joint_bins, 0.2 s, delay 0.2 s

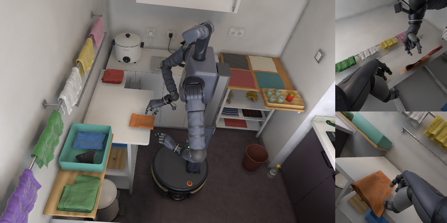R joints 33 27 -108 122 -37 -87 93, 315 3 57, 38 11 -92, 88 27 40, 26, tips 15 18 124, 15 74 125, 6 43 74, -10 40 66, -22 39 59. L joints -14 45 -73 84 -127 -80 149, 240 175 -1, 83 -36 -43, -39 17 -90, 31, tips 15 -15 124, 15 -78 125, 7 -44 74, -10 -40 66, -21 -39 60. Torso joints 848. Base. Camera 253 1202 1370, -4 -69 -73, -99 -5 9

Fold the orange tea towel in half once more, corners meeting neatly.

123 136 113 116 89 136 149 72 128 128 128 128 128 128 128 128 128 128 128 128 128 128 128 128 128 128 127 128 128 128 82 128 128 128 128 128 128 128 128 128 128 128 128 128 128 128 129 128 128 128
